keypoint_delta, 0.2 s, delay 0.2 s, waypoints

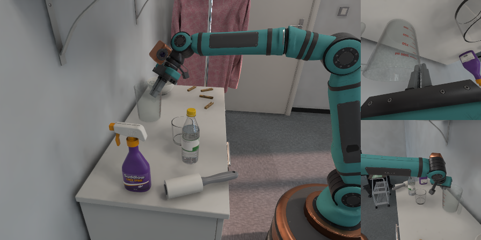R -106 398 890, -53 77 -35, 62 7 -78, 5. Camera 1413, 0 51 86, 100 0 0

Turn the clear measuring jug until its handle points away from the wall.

R503500463486499553467498553
